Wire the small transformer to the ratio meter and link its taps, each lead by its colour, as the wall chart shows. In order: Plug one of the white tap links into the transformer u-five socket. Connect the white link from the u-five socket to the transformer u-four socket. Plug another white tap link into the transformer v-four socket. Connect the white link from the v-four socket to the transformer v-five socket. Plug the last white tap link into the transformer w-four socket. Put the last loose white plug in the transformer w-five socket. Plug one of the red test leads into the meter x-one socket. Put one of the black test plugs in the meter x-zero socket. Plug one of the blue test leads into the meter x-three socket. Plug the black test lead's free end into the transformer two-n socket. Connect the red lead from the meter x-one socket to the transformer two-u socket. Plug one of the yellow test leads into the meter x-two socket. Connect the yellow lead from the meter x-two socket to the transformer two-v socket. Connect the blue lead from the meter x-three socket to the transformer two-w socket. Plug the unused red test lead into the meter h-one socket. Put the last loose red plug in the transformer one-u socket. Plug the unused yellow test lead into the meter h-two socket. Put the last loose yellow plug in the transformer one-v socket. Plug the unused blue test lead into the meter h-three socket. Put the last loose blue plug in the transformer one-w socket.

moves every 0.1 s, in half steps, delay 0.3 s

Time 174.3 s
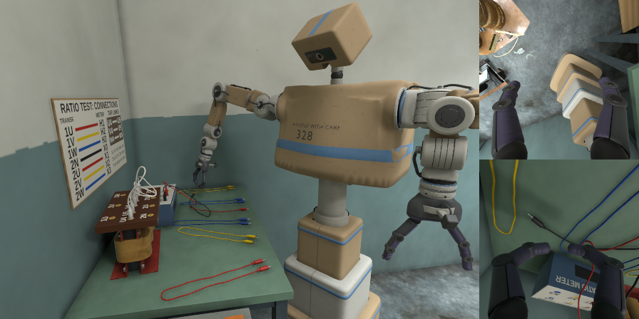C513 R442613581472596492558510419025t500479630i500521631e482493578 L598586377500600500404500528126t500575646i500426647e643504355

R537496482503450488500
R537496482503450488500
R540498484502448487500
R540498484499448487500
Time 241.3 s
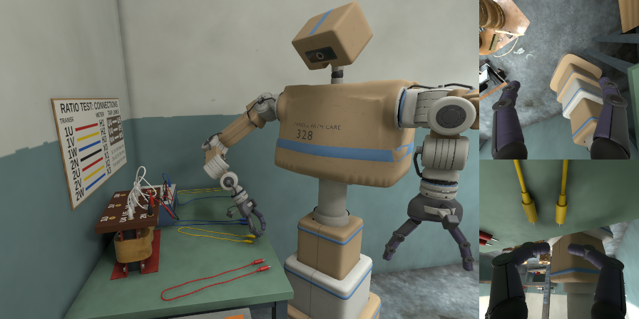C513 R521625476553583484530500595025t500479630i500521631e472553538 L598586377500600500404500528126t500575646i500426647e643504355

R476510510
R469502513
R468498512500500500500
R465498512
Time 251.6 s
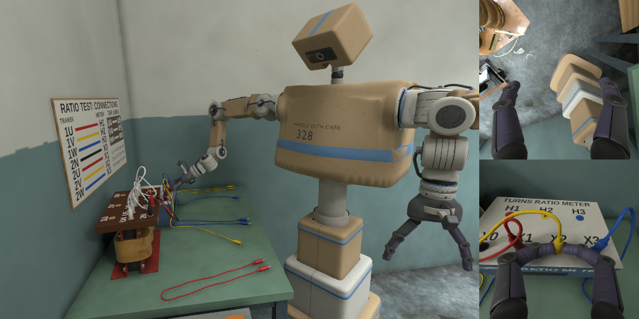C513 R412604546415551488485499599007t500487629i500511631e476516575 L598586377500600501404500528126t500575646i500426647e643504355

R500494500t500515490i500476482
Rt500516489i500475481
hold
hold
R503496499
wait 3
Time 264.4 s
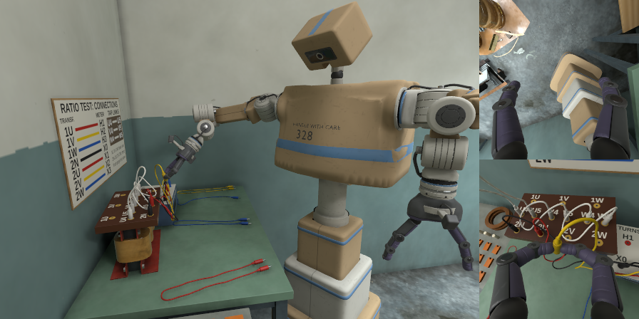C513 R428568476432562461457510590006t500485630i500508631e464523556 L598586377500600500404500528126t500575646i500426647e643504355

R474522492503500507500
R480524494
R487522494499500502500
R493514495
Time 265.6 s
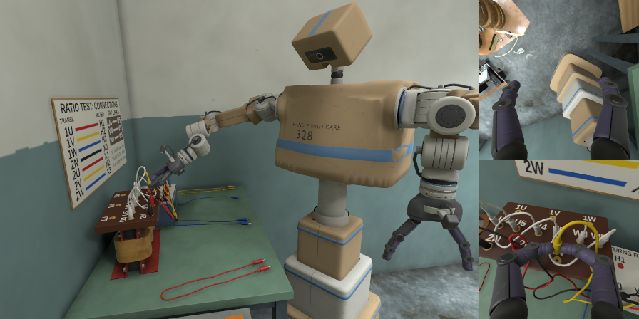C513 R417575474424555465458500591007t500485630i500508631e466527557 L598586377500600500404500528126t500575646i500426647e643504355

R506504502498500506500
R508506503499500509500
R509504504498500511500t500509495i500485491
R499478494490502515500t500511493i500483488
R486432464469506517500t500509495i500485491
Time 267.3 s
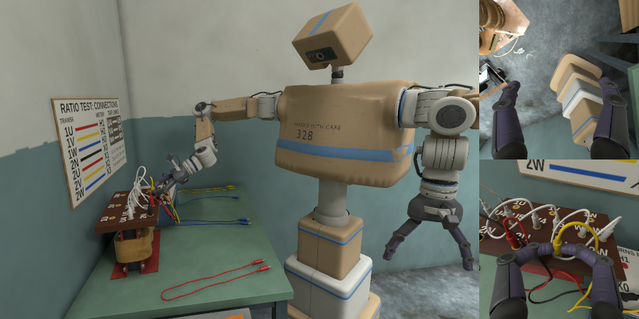C513 R419581475418546465459497591007t500485630i500509631e461516550 L598586377500600500404500528126t500575646i500426647e643504355

R503518502t500518488i500473479
R504520501
R503522502
R505524503t500517489
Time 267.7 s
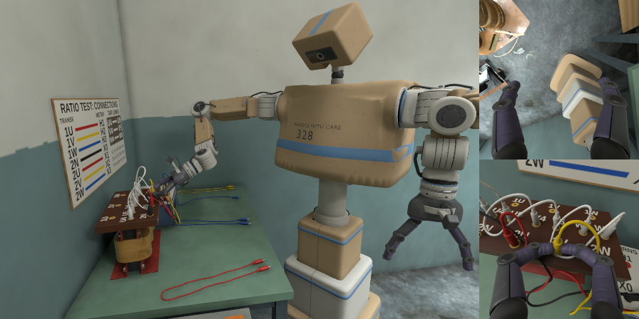C513 R419583475418545464459497591007t500486630i500509631e460515547 L598586377500600500404500528126t500575646i500426647e643504355

R501498503500500500500
hold
hold
hold
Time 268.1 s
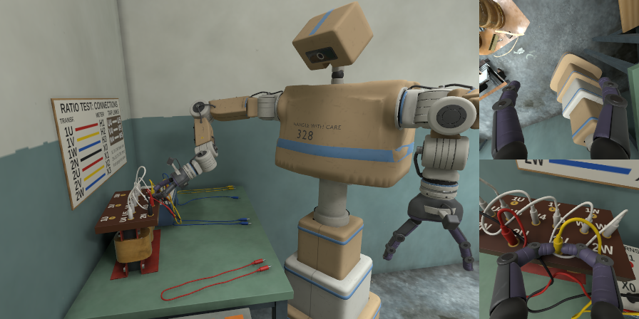C513 R418584474418545464459498591007t500486629i500510631e459515545 L599586377500600500404500528126t500575646i500426647e643504355

hold
R502498501
R502496501
hold
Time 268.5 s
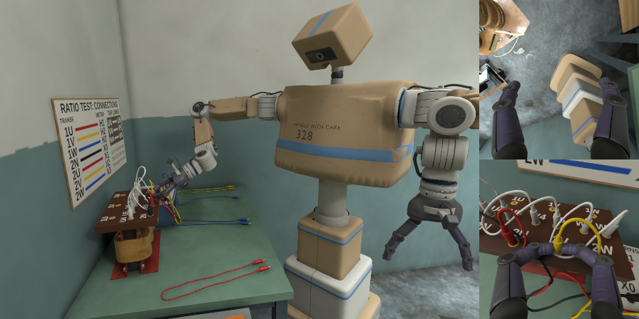C513 R418584475418545464459497591006t500486630i500509631e459515546 L598586377500600500404500528126t500575646i500426647e643504355

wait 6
Rt500516489i500474480
Rt500509494i500485489
Rt500498499i500502497
Rt500493501i500511500
R503498502t500492501i500513500
Rt500493501i500512501
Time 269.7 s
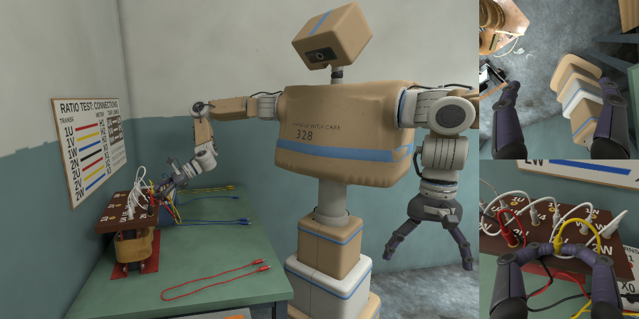C513 R418584475418545464459497591006t500486630i500509631e459515546 L598586377500600500404500528126t500575646i500426647e643504355

Rt500495501i500509500
hold
hold
hold
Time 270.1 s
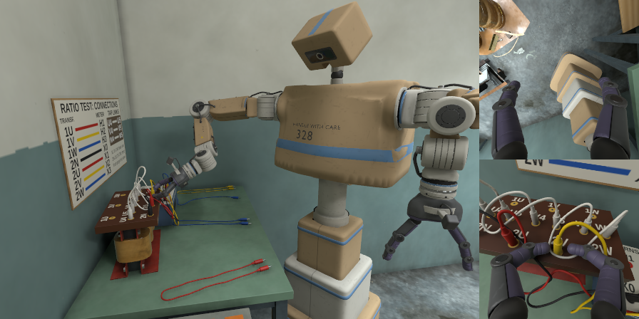C513 R418584475418545464459498591026t500478630i500521630e459515546 L598586377500600500404500528126t500575646i500426647e643504355

R503496502t500501500i500500501
R508492503i500499501
R511484505t500502499i500498500
R517470507i500498500
R522456510i500497500
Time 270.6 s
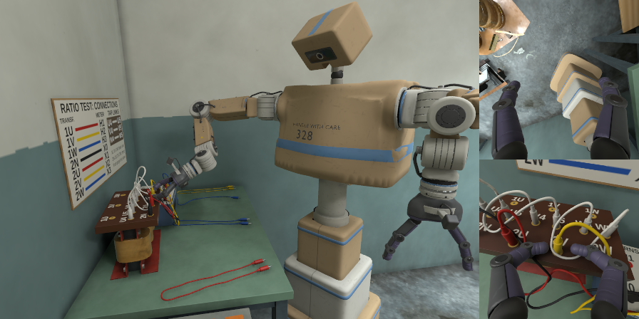C513 R418584475418545464459497591032t500476631i500525630e459515546 L598586377500600500404500528126t500575646i500426647e643504355

R527446514497500498500t500501500
R526442515489498495500e531498572
R522446518481496492500e542510584
R520454521473496486500e553518589
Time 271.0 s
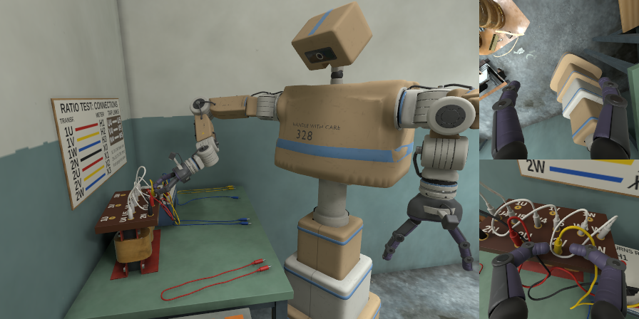C513 R421578476418545464459497591028t500478630i500522631e460511549 L598586377500600500404500528126t500575646i500426647e643504355

R520468524465494481500
R523484530460494477500
R529496539461494476500e575512578
R536510554468494476500e582504571
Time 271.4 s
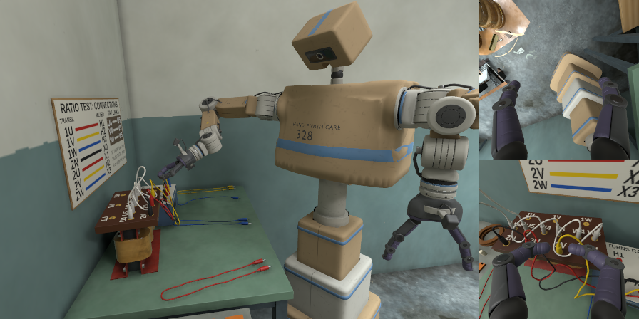C513 R426567479422545457457512590025t500479630i500521631e469512566 L598586377500600501404500528126t500575646i500426647e643504355

R545524569475494473500e595498570
R549534580479494474500
R557544590486496471500
R559546594493498471500
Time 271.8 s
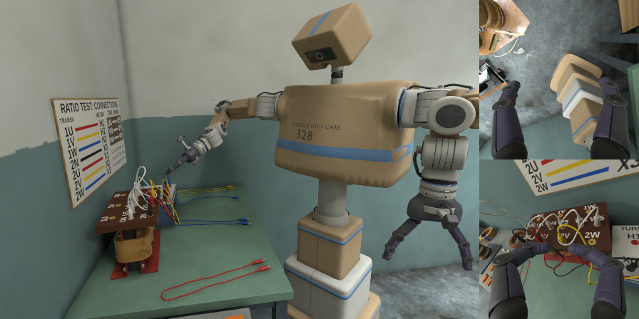C513 R432567487432545442459542581025t500479630i500521631e485516583 L598586377500600500404500528126t500575646i500426647e643504355

R558548593501500474500
R556548595506500473500e568464518
R555548593511502474500
R555548596515502471500
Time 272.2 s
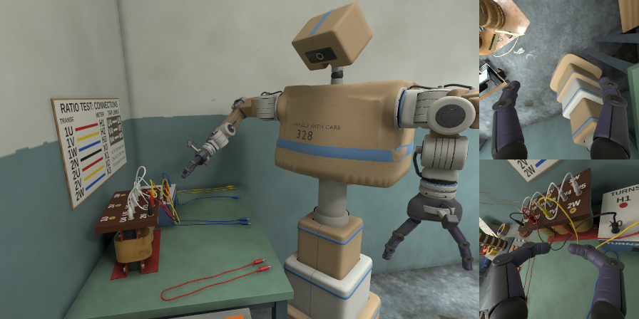C513 R443575505443551435468558575025t500479630i500521631e506512594 L598586377500600500404500528126t500575646i500426647e643504355

R552546594517500468500
R545540589518498464500
R539534585518498459500
R534532581521498456500e466464486
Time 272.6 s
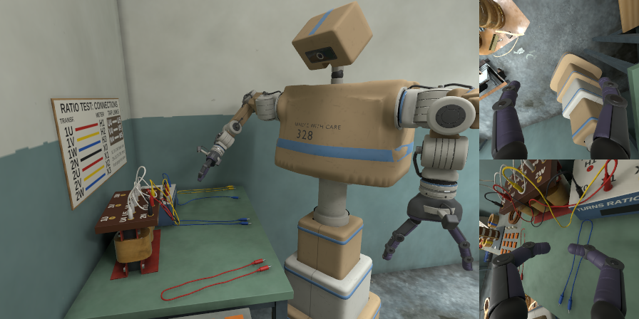C513 R457588528456568441482557580025t500479630i500521631e519501597 L598586377500600500404500528126t500575646i500426647e643504355

R531530579522498454500
R529528574520498453500
R532528573521498451500
R532528570523500453500
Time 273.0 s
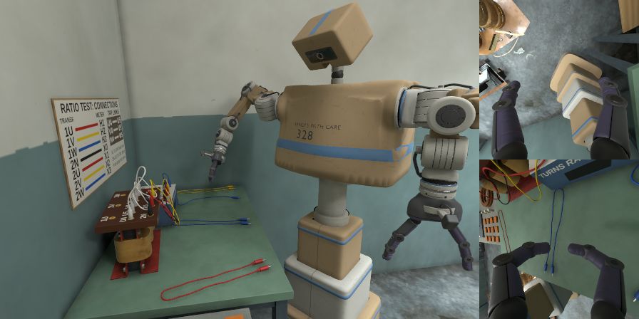C513 R464595544476583450495551586025t500479630i500521631e516494595 L598586377500600500404500528126t500575646i500426647e643504355

R533528569523502453500
R537530567523504453500
R539536563523506455500
R541542560522506457500
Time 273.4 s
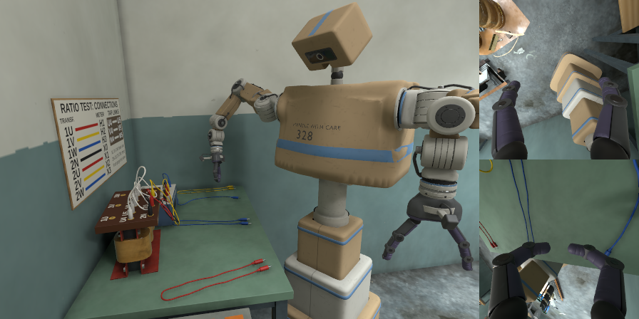C513 R472601560507593463510537593025t500479630i500521631e503491590 L598586377500600500404500528126t500575646i500426647e643504355

R542548556520506463500
R540550547519506469500
R532544534516504477500
R522532520510502485500
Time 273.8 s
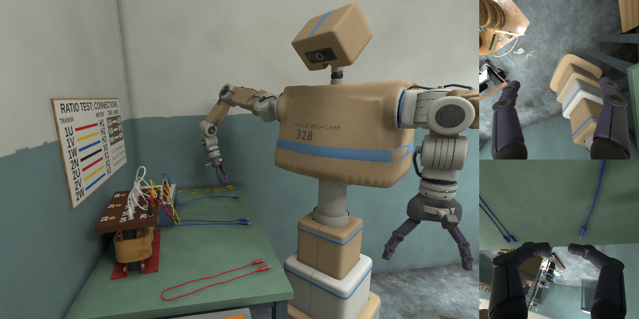C513 R480609574536590476523517596025t500479630i500521631e488498584 L598586377500600500404500528126t500575646i500426647e643504355

R514518512507500493500
R510508507
hold
R503500499500500500500
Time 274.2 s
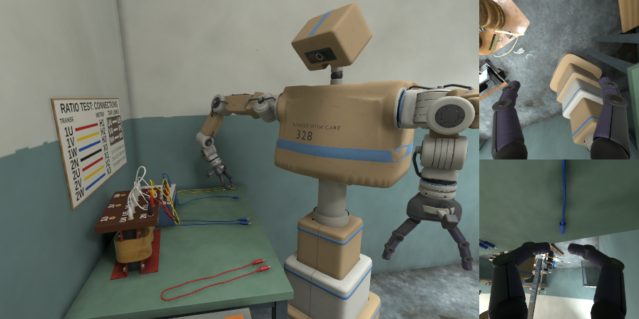C513 R487618582551584483529502596025t500479630i500521631e480509579 L598586377500600500404500528126t500575646i500426647e643504355

hold
hold
hold
hold
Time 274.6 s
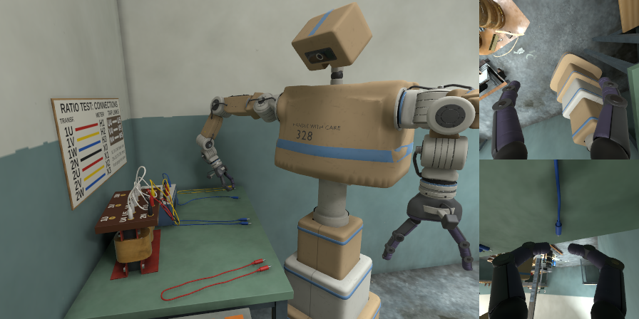C513 R488619583552584484529500596025t500479630i500521631e479511578 L598586377500600500404500528126t500575646i500426647e643504355

hold
R503496499
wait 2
R507506497500498500500
R512516496
R521528495501498498500
R525536493501496498500
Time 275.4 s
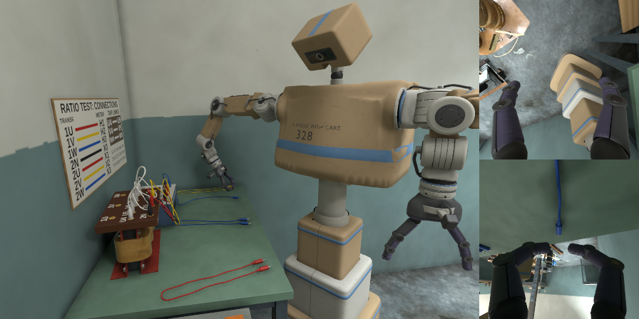C513 R488619583552584484529500596025t500479630i500521631e479511578 L598586377500600500404500528126t500575646i500426647e643504355

R521536495502496501500
R515532496
R511522498
R507516500
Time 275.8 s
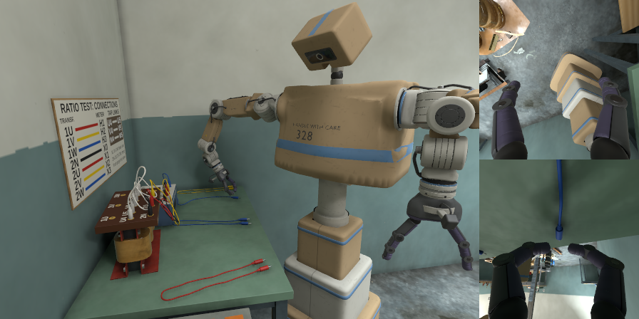C513 R491625582553583486527500596025t500479630i500521631e477514576 L598586377500600500404500528126t500575646i500426647e643504355

R503510499
hold
R502500501
hold
